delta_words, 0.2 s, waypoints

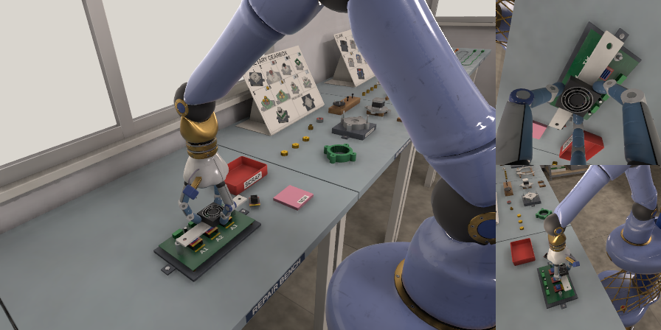R -104 425 557, 1 100 0, -76 1 65, 51, tips 0 -32 146, 30 17 146, -30 17 146. Base. Camera 515, -3 49 87, 100 7 0

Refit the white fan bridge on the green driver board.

R left 22 down 10 away 20 tipleft 1 close 15t500523490i468483483m532482484 B500500500
